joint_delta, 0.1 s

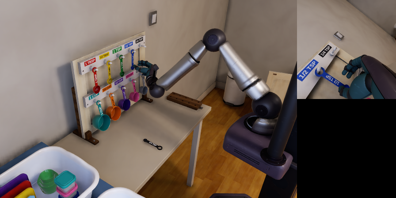R joints -4 53 27 91 42 -82 50, 732 111 320, 98 17 9, 17 -99 3, 26, tips 15 26 124, 24 67 125, 6 67 125, -9 40 66, -21 39 60. Torso joints 649. Base. Camera -231 987 904, 60 -60 -52, -70 -71 1

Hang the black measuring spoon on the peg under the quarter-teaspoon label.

R506476504558504474523499t500499500i500500500m500500500r500500500l500500500 B500500500
